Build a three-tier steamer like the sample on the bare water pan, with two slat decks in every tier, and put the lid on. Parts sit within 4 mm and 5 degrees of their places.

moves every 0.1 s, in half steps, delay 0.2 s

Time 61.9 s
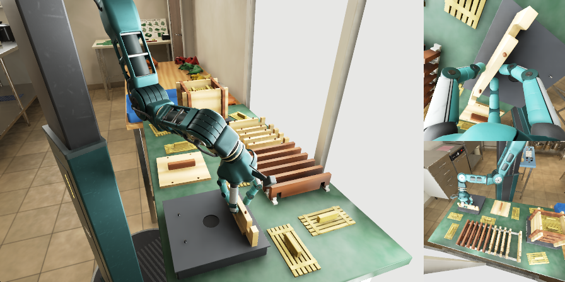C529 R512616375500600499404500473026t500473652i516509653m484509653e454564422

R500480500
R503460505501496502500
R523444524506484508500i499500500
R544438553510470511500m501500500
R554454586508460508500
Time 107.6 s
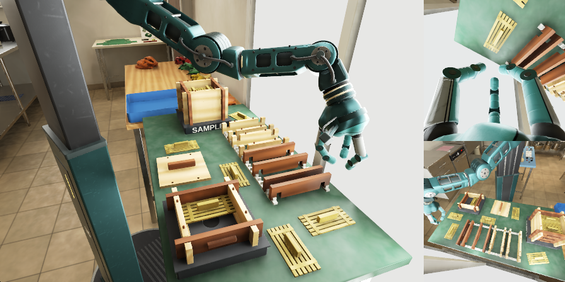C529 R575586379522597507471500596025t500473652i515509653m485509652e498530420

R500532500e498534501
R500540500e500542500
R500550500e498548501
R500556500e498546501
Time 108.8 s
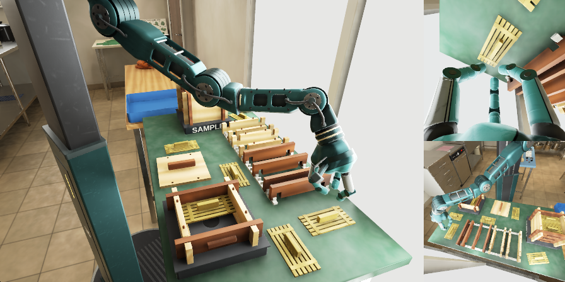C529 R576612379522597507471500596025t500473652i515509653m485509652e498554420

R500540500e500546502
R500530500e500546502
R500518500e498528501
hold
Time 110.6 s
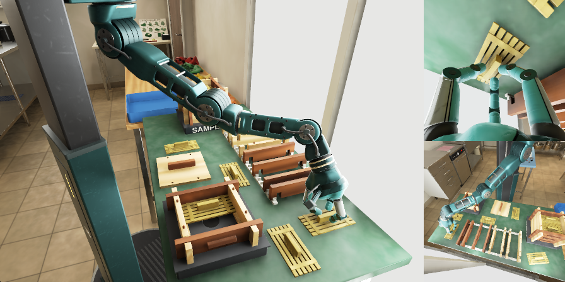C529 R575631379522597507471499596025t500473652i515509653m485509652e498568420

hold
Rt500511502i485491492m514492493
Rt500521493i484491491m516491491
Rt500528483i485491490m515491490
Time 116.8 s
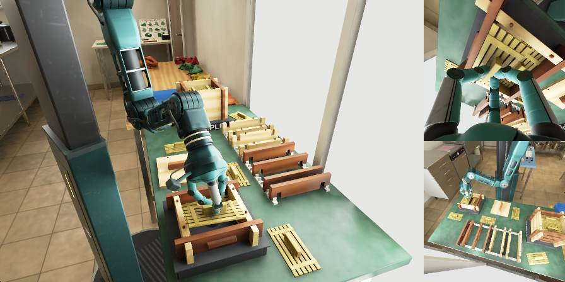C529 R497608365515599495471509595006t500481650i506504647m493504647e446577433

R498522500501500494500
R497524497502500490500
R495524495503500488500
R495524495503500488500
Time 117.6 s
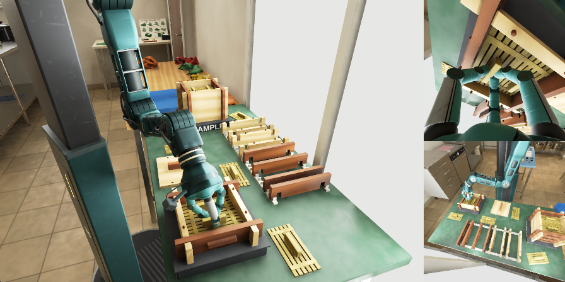C529 R497617364524597497472509596006t500481650i506504647m493504647e442578435

hold
hold
Rt500493500i507504499m491505501
Rt500490500m493504499
Rt500488500i507504499m493504499
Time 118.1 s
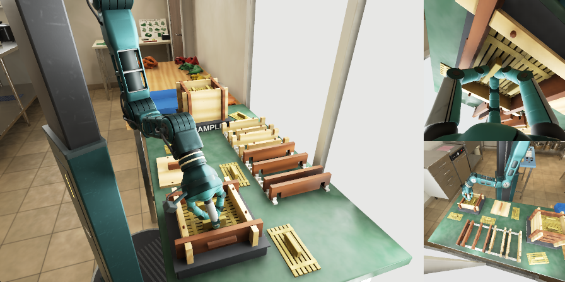C529 R497619364524597497472509596006t500481650i506504647m493504647e442578436

Rt500493501i510506502m489506502
Rt500500501i506503504m494503505
Rt500503502i501500504m500500504
Rm504498502
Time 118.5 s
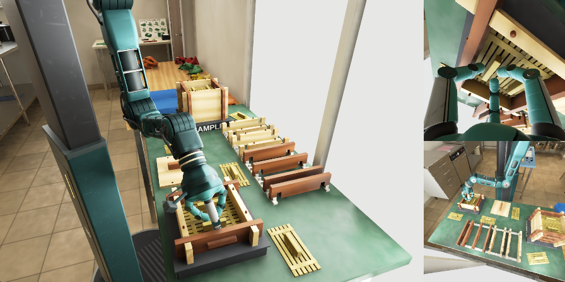C529 R497619364524597497472509596022t500471650i513507646m487508645e442578436

Ri498499502m503499502
Ri499500502m501500502
Rm500500502
hold
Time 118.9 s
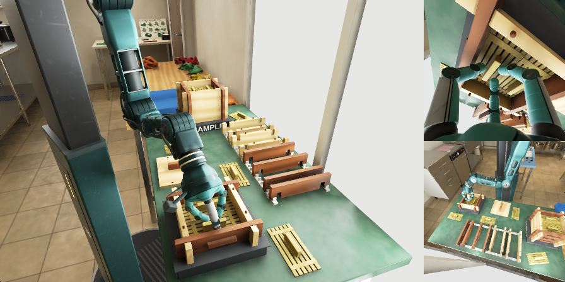C529 R497619364524597497472509596025t500473652i516509651m485509651e442578436

hold
R500474500
R503448505
R515446537501498511500
R531458574501498519500
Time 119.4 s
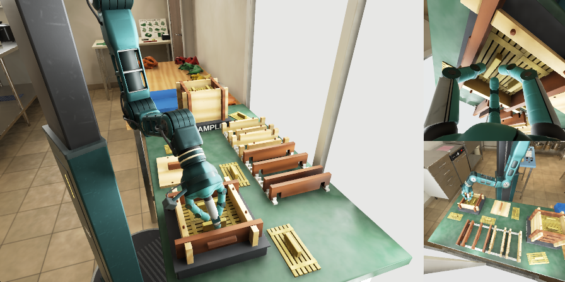C529 R497617364524597497472510596025t500473652i515509652m485509652e442578435

R540468601500498523500
R545476617503498521500
R547486621504498517500
R547492621502498515500
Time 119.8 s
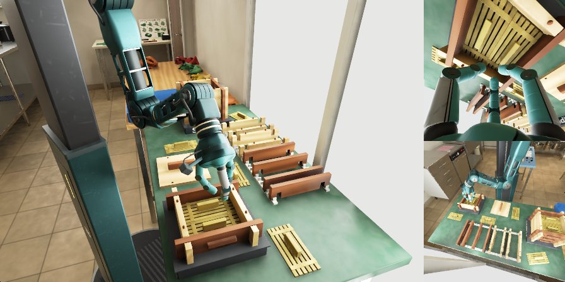C529 R503606381511599497470506595025t500473652i515509652m485509652e446578438

R546500621503498511500
R545506623502500507500
R547510623503500505500
R547512621
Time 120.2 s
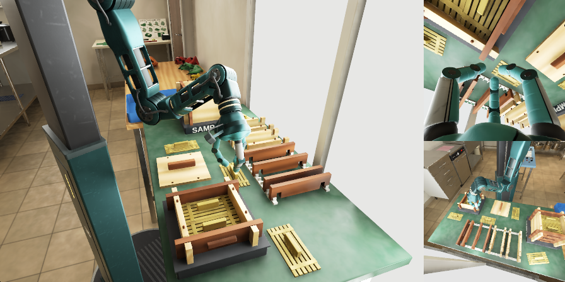C529 R513605407502600499469502595025t500473652i515509652m485509652e450577444

R546512621
R546512621
R544514619
R546514619502502500500
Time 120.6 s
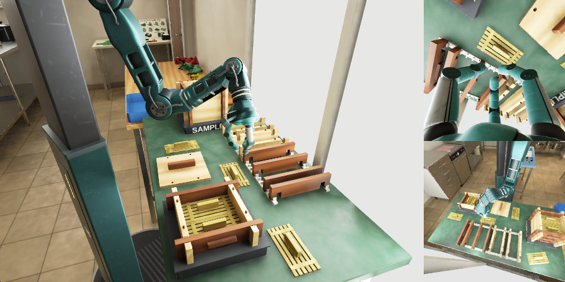C529 R522607430500600499469501595025t500473652i515509652m485509652e456576450

R546514619
R544516621502502500500
R544518621
R543518616502502499500
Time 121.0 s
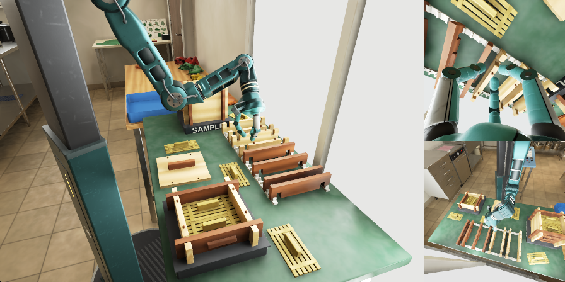C529 R533611460499600499470501595025t500473652i515509652m485509652e465573459

R535516598502504499500
R524516574
R514510541
hold
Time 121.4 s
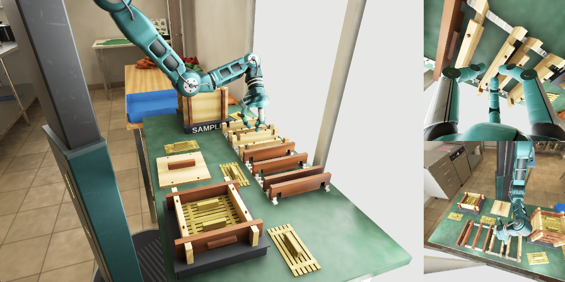C529 R541615483500600499472501596025t500473652i515509652m485509652e476565471

R500498500
hold
hold
hold
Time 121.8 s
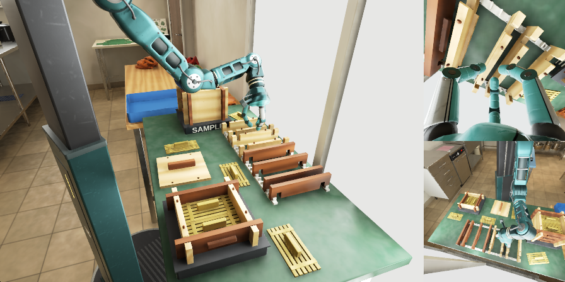C529 R542615486500600500472500596025t500473652i515509652m485509652e478562474

R498516500
R499528498500500498500
R499532498
R498528500
R498520500
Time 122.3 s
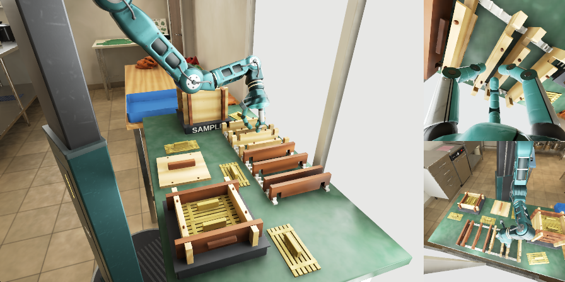C529 R542619486500600500472500596025t500473652i515509652m485509652e477563474

R500512500
R500506500
R500502500
hold
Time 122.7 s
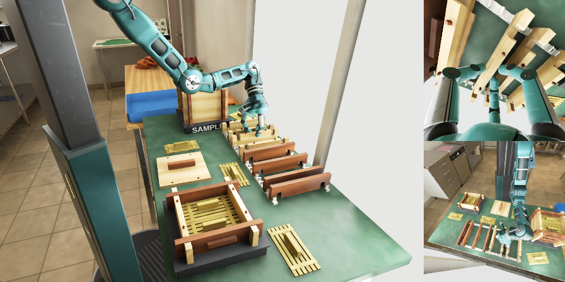C529 R542623486501600500472500596025t500473652i515509652m485509652e477563474

hold
Rt500510500i491495499m509495499
Rt500517498i484491491m516491491
Rt500524489i484491491m516491491
Rt500528482i485491490m515491490
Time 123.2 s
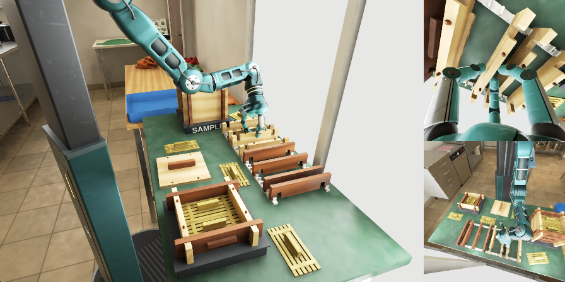C529 R542623486501600500472500596022t500475652i514508652m486508652e477563474

Rt500528482i485491489m515491489
hold
hold
hold
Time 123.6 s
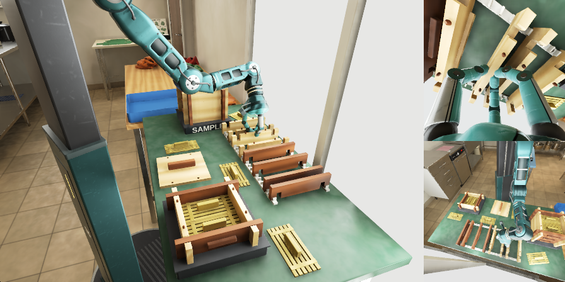C529 R542623486501600500472500596008t500480652i507504649m493504649e477563474

hold
R500478500
R501456496500504498500
R503446478506522483500
R506444454515542467500
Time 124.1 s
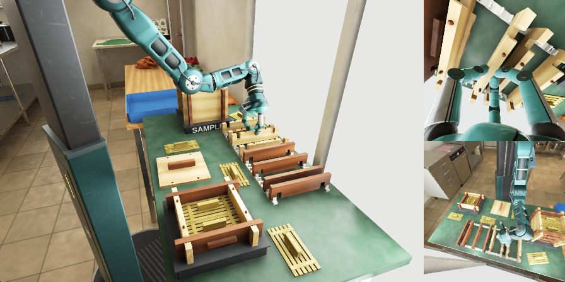C529 R542620486501600500472500596008t500480652i507504649m493504649e477563474

R504446435526558455500
R505452425534564449500
R502460420538566450500
R497466421541568453500
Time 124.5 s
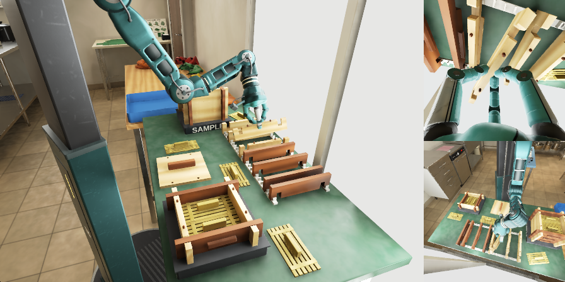C529 R544608476529595509505489599008t500480652i507504649m493504649e470569467

R486476426547568460500
R474486431552568468500
R461498436553570476500
R449510442555572485500
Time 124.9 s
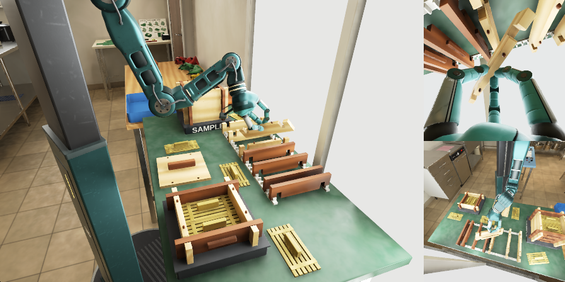C529 R543602459564575514542450576008t500480652i507504649m493504649e456576456

R439520449556572492500
R435526457554574497500
R438528459555576504500
R446528459554576506500
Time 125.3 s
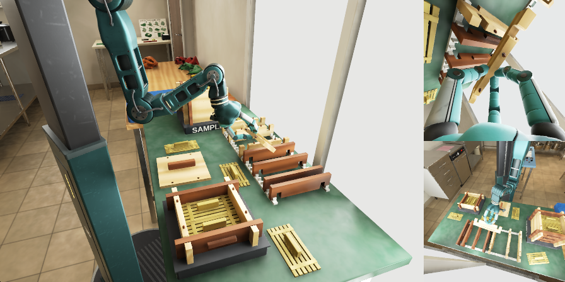C529 R531604447577564503562424520008t500480652i507504649m493504649e440580451

R461522457552576507500
R476512455551576509500
R490506452551576509500
R501502447551576509500
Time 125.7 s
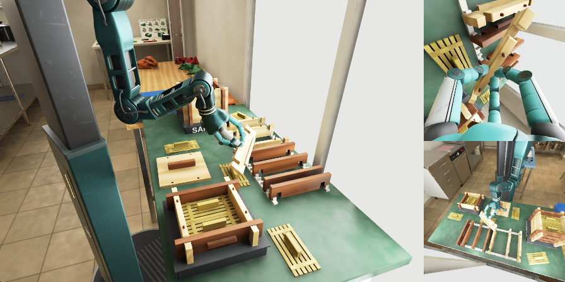C529 R521609437571569487557433454008t500480652i507504649m493504649e430580452

R509494442553576509500
R510486437553576509500
R508476428551576511500
R506464419548576514500
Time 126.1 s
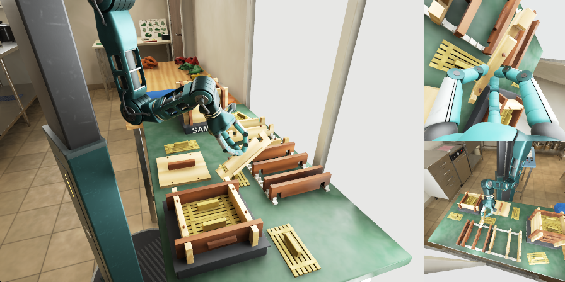C529 R521609425555581480520464409008t500480652i507504649m493504649e436580449

R500454411545576518500
R491450405542578521500
R484452399537582524500
R479460398533582525500
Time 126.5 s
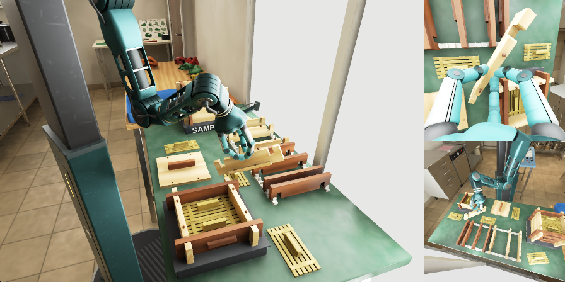C529 R521601407535593485466498406008t500480652i507504649m493504649e448577438

R473476402527580523500
R474494409519578521500
R478518424513568520500
R482534440510554517500
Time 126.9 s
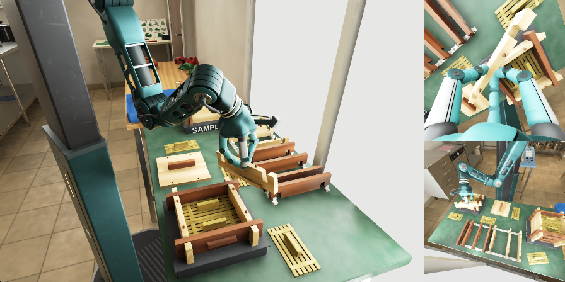C529 R516594388513599494423506437008t500480652i507504649m493504649e457571423

R490526466504530509500
R499510489500510502500
R500502502
hold
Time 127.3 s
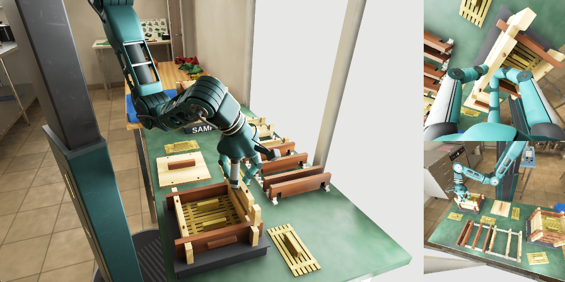C529 R512599374500600500404500473008t500480652i507504649m493504649e458568417

hold
hold
hold
R500504498
R500508500
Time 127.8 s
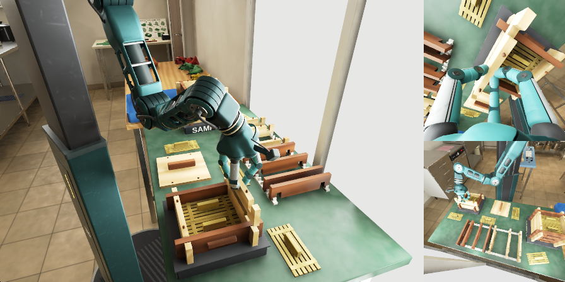C529 R512599375500600500404500473008t500480652i507504649m493504649e458569418

R500510500
R500512500
R500514500
R500514500
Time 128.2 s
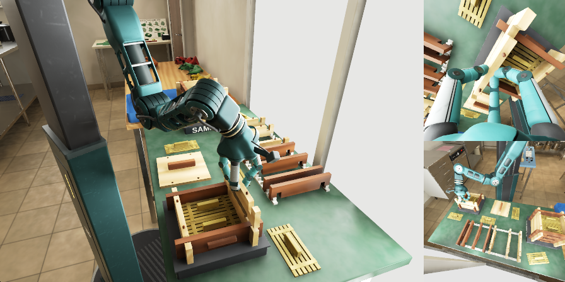C529 R512601375500600500404500473008t500480652i507504649m493504649e457569418

hold
hold
hold
Rt500490500i507504500m493504500
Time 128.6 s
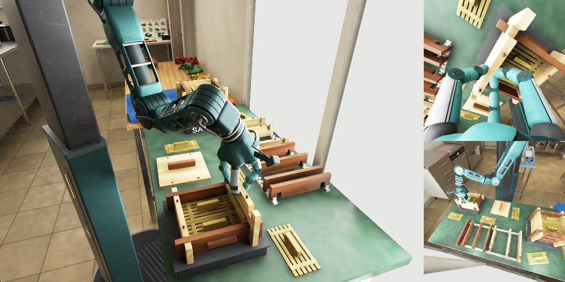C529 R512603375500600500404500473008t500480652i507504649m493504649e457569418

Rt500486499i507504499m493504499
Rt500487499i507504499m493504499
Rt500492500i510506501m490506501
Rt500503501i506503502m494503502
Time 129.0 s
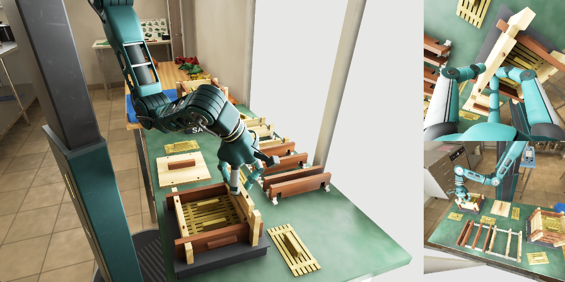C529 R512603375500600500404500473021t500470651i511507648m489507648e457569418

Rt500506502i502501504m498501504
R500502500i498499503m502499503
Ri498499502m502499502
Ri498499501m502499501
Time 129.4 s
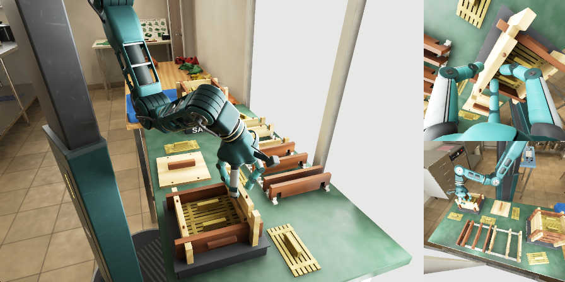C529 R512603375500600500404500473030t500471652i518510651m482510651e457569418

Rt500501500
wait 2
R500480500
R503458505500498500500
R526444521501486502500
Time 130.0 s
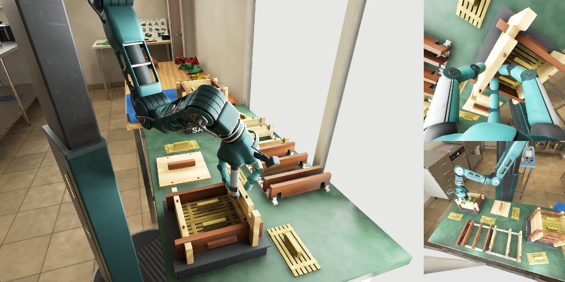C529 R512604375500600500404500473025t500473653i515509652m485509652e457569419

R549440543501472502500
R562456574501462502500
R566480599502456500500
R560504612502448500500
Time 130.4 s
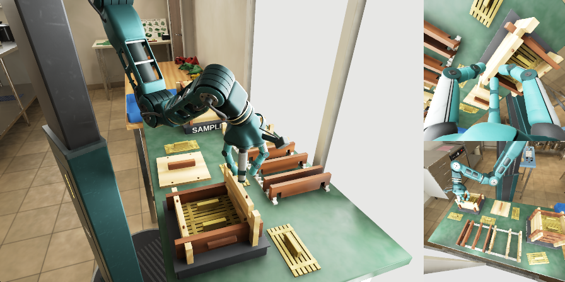C529 R517593379499600500407499463025t500473653i515509652m485509652e463566416

R551520616500444498500
R545532617501442496500
R541538614501440496500
R537542613501438496500
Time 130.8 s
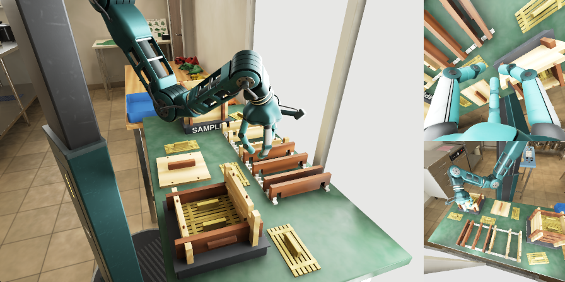C529 R530592402499600500428499431025t500473653i515509652m485509652e470565424

R535544614501436494500
R534546616502436490500
R533546614501438488500
R529546613500442484500
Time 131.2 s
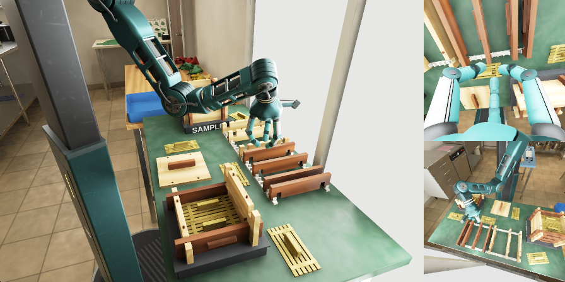C529 R539601427502600500467501406025t500473653i515509652m485509652e474566434

R528544608501446480500
R522540592502454478500
R517530570502464478500
R509516539502480486500
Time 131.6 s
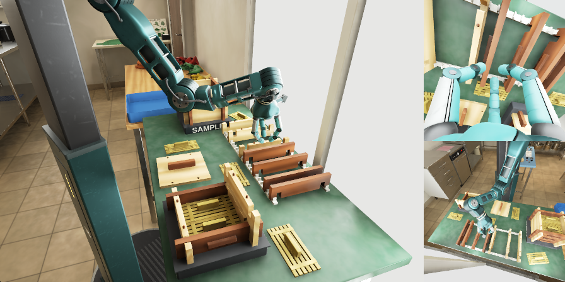C529 R546611452513599503511501401025t500473653i515509652m485509652e477567444

hold
R500500500500500498500
hold
hold
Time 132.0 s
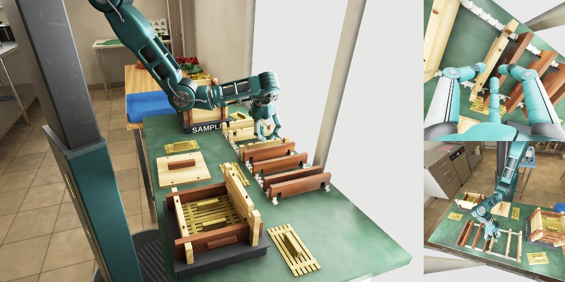C529 R549616462522597506528500404025t500473653i515509652m485509652e476568447

hold
R500514498
R500528498
R500532498
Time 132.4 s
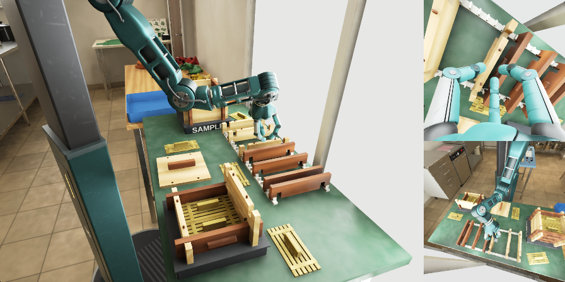C529 R549616462523597506528500404025t500473653i515509652m485509652e475568447

R500528498
R498520500
R498514500500500498500
hold
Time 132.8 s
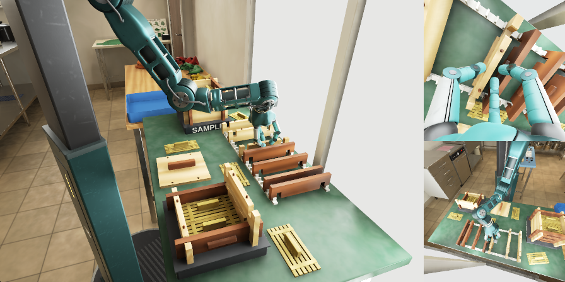C529 R549622462523597506528500404025t500473653i515509652m485509652e475568447

R500502500
hold
hold
Rt500510500i492495500m509495500
Rt500517497i484491491m516491491
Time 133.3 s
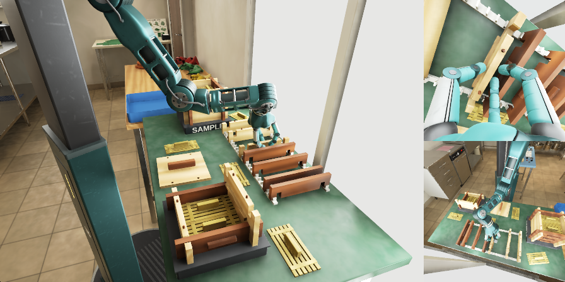C529 R549624462523597507528500404025t500473653i515509652m485509652e474568447

Rt500525488i484491491m516491491
Rt500528482i485491490m515491490
Ri485491489m515491489
hold
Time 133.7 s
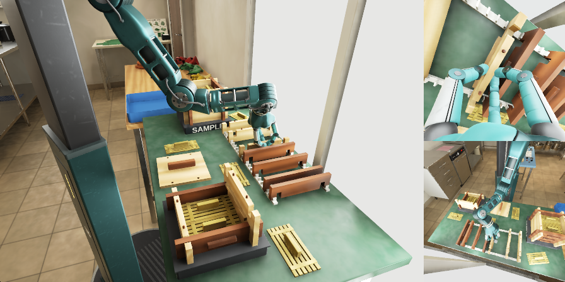C529 R549624462523597507528500404008t500479653i507504649m493504649e474568447

Rt500528484
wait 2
R500478500
R495454497504500499500
R472436487522500495500
